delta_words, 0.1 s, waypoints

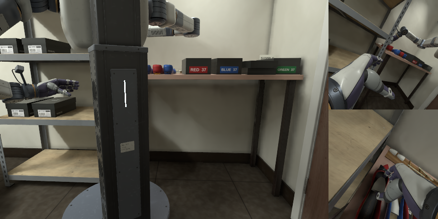R -195 -28 1323, -15 99 -6, 3 7 100, 32, tips 15 14 125, 15 78 125, 6 45 62, -11 42 56, -22 41 51. L -425 90 867, 95 23 19, 10 34 -94, 96, tips 15 12 123, 21 -106 124, 4 -106 125, -13 -107 122, -28 -104 102. Base. Camera 854, 0 21 98, 100 0 0

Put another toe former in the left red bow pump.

R right 3 down 28 away 1 tipaway 0 close 15t501512499i501488499m500499501r500500500l501499501 L down 1 B500500500
